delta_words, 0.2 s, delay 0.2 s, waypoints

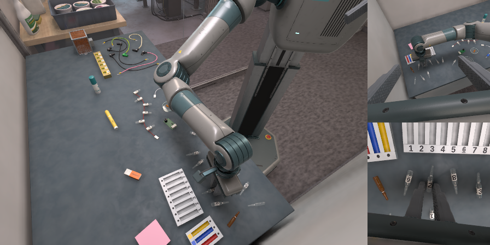R 121 635 217, 0 100 0, -32 0 95, 19. L 368 153 342, -74 64 -19, -26 -1 97, 128. Camera 652, 1 78 62, 100 -2 0

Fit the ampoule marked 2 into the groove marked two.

R down 1 tipaway 0 close 3 L right 0 tipaway 0
